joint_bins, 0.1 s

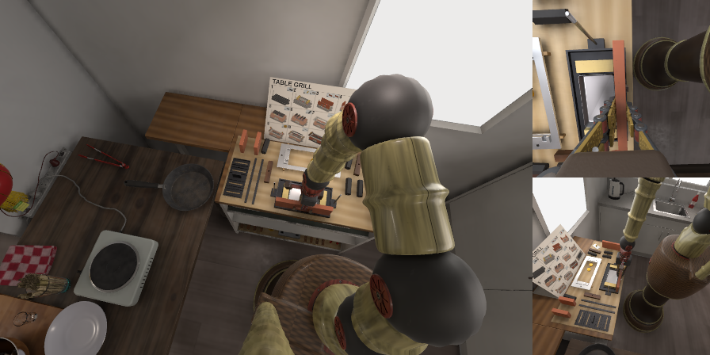R joints -27 18 48 107 -2 7 109, 375 179 92, 1 0 -100, -98 -18 -1, 18. Torso joints 420. Base. Camera 33 216 1048, 38 14 -91, 36 -93 0

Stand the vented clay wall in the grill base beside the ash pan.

128 129 128 128 128 128 127 0 128 128 128 128
